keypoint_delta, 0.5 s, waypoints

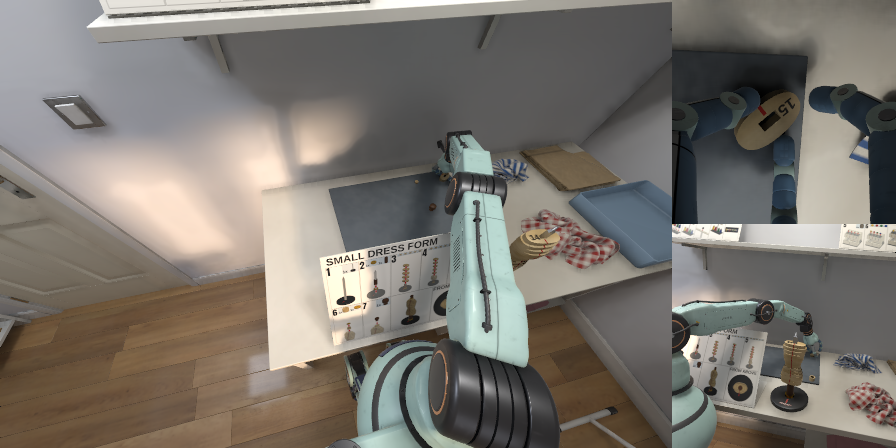R 493 692 751, 31 88 36, 94 -24 -24, 42, tips 0 -29 146, 25 15 147, -25 15 147. Base. Camera 725, 0 82 57, 100 0 0

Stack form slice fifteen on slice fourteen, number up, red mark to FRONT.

R500503499524494494476506506t500508499i491494498m510493497 B500500500
